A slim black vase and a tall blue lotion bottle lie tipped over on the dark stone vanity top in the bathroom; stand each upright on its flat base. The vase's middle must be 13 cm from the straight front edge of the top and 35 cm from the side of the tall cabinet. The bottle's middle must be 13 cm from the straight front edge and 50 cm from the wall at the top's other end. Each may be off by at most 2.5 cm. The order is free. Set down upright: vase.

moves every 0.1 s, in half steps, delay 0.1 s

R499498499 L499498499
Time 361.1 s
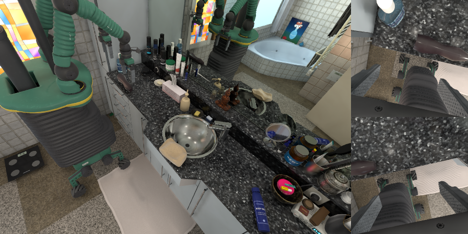C545 R437671506500600500564500424110e389556466 L384669575500600500564500424110e330556540

B500498500
B500494500
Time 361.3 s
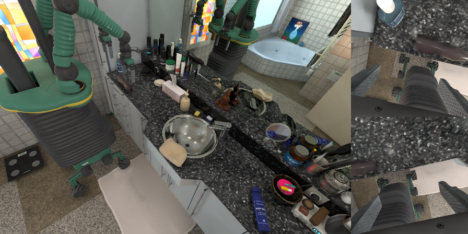C545 R437671506500600500564500424110e389556466 L384669575500600500564500424110e330556540

B501487500
B501480500
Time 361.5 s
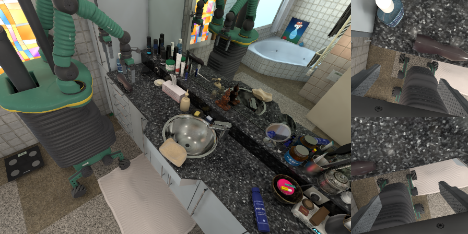C545 R438671506500600500564500424110e390556465 L384669575500600500564500424110e331556539

B501474500
B502468500
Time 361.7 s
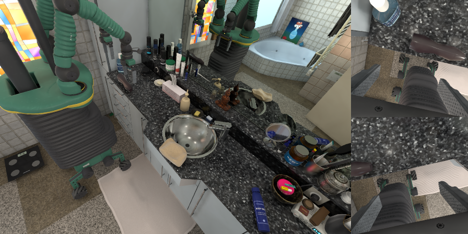C545 R441671502500600499565499424110e393556463 L387669572500600499565499424110e333556536

B502462500
B502457499
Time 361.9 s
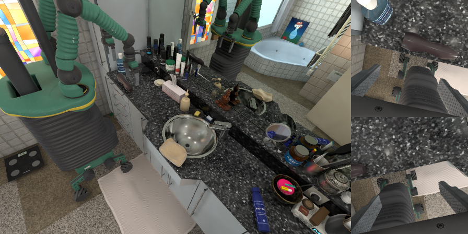C545 R447671496500600500564500424110e398556458 L393669566500600500565500424110e338556531

B502452499
B503448500
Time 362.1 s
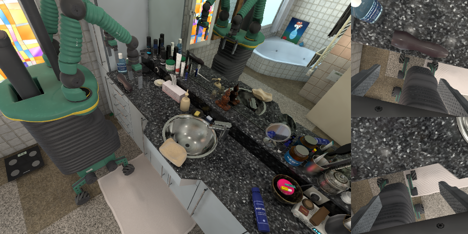C545 R453671489500600500564500423110e404556451 L400669558500600500564500423110e344556524

B503443500
B503439499
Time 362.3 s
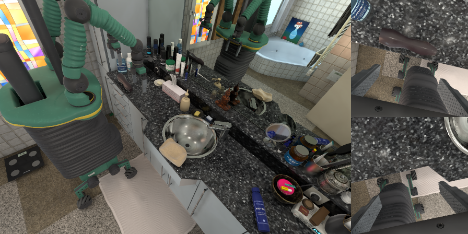C545 R461671480500600500564500423110e412556442 L408669550500600500564500423110e352556516

B503436499
B504433500
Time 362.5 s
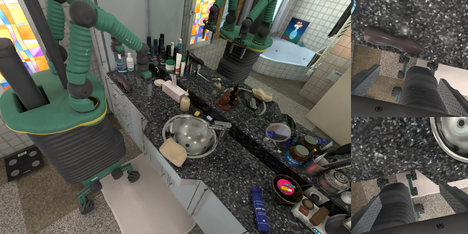C545 R471671470500600500564500423110e421556433 L417669540500600500564500423110e361556506

B504430500
B503429499
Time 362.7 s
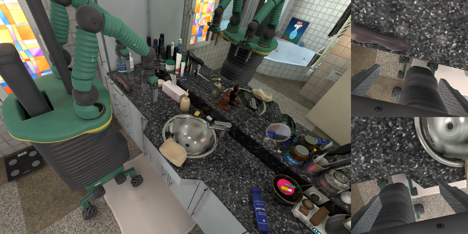C545 R484671456500600500564500423110e436556416 L430669526500600500564500423110e377556490

L500496497 B503428499
B504427499
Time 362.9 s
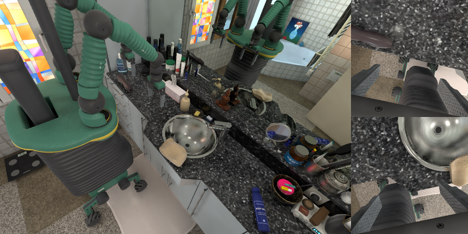C545 R495671445500600500564500423110e446556405 L441669514500600500564500423110e387556479

B504427500
B504428500
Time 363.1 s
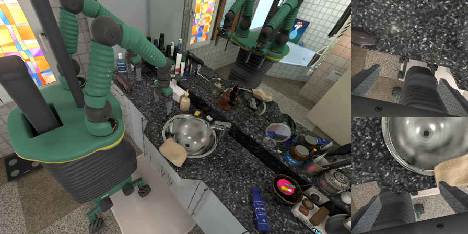C545 R503671436500600500564500423110e452556399 L449669505500600500564500423110e393556473

B504429499
B503431499
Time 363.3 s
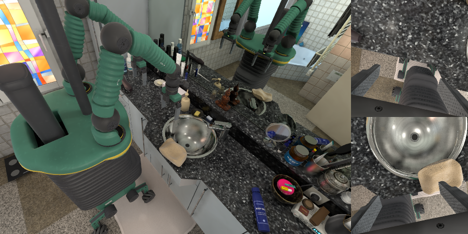C545 R516671421500600500564500423110e468556381 L463669491500600500564500423110e409556455

B503433499
B503436500
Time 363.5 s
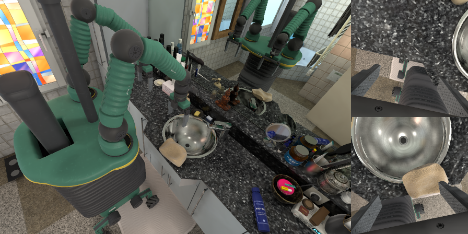C545 R524672413500600500564500423110e473556376 L471669482500600500564500423110e414556450

B503439500
R496496501 B503444499
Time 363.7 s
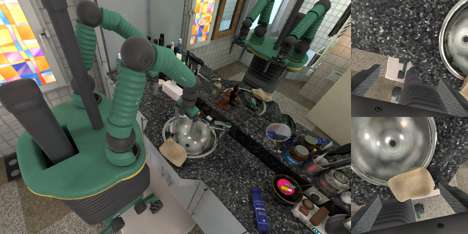C545 R533671402500600500564500423110e483556365 L480669472500600500564500423110e423556439

B503448499
B503453500
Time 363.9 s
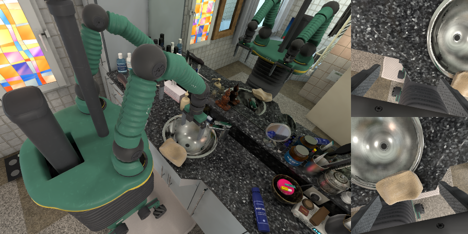C545 R544671391500600500564500423110e495556352 L491669461500600500564500423110e436556426

B502457500
B502463500
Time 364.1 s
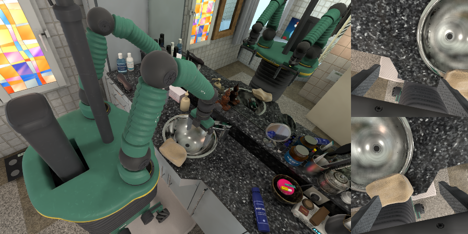C545 R549671386500600500564500423110e498556348 L496669455500600500564500423110e439556422

B501469500
B501475500
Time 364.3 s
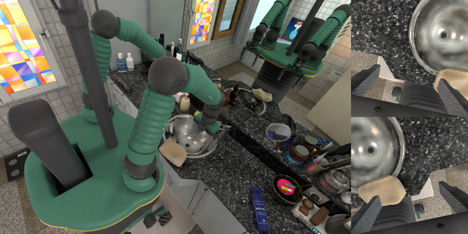C545 R554671380500600500564500423110e504556342 L501669450500600500564500423110e445556416

B501481499
B501488499
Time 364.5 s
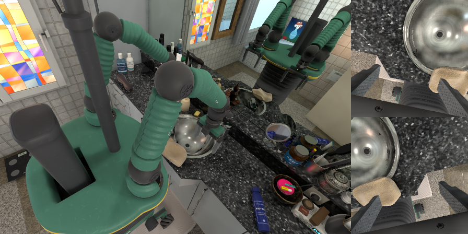C545 R557671376500600500564500423110e508556338 L504669446500600500564500423110e449556412

B500494500
hold
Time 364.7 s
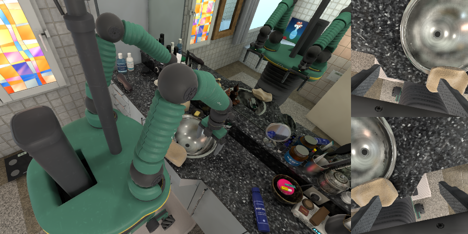C545 R559671374500600500564500423110e510556336 L506669444500600500564500423110e451556410

hold
hold
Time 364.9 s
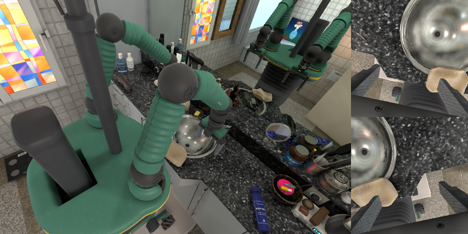C545 R559671375500600500564500423110e510556335 L506669444500600500564500423110e451556409

hold
hold
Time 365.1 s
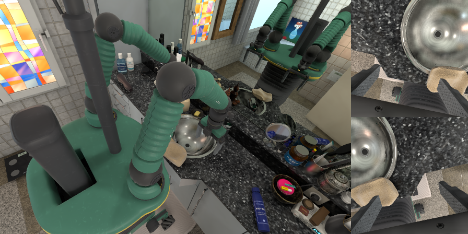C545 R558671375500600500564500423110e510556335 L505669445500600500564500423110e451556410

hold
hold
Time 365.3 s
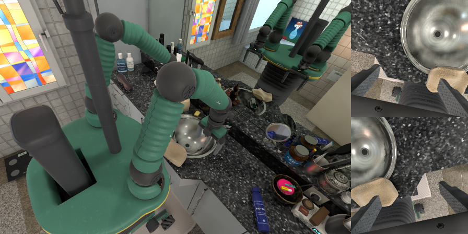C545 R558671375500600500564500423110e510556335 L506669445500600500564500423110e451556409

hold
hold
L483500517500506503500
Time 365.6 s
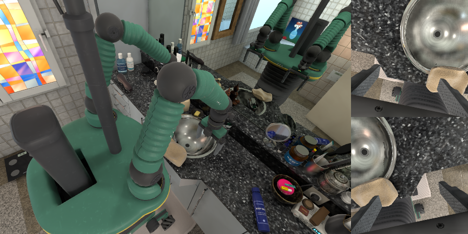C545 R558671375500600500564500423110e510556335 L506669444500600500564500423110e451556409

L468504536501514504500
L452508556502522507500
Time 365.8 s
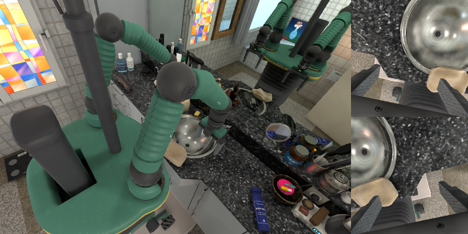C545 R558671375500600500564500423110e510556335 L504669447499600500561501421110e451556411

L440510568500526508500
L434510578502530510500
